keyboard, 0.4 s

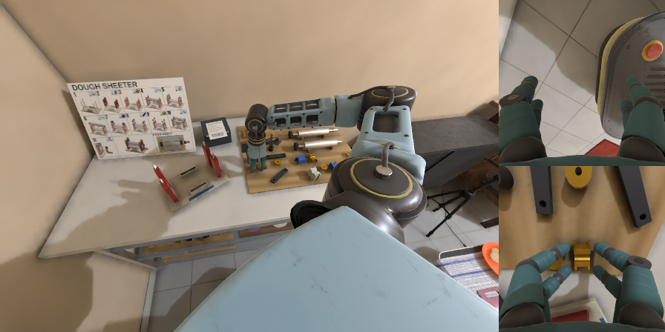R 24 522 419, 0 100 0, 24 0 -97, 31, tips 19 -23 131, 19 24 131, -19 23 131, -19 -23 131. L -237 983 -250, 0 100 0, 72 0 70, 112, tips 19 66 131, 19 -66 131, -19 -66 131, -19 66 131. Base. Head -44 52. Camera 1357, 0 78 62, 100 0 0

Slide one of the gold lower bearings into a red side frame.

R> f1 x13 thumb 0 7 1 index 0 -5 1 middle 0 -5 1 ring 0 6 1
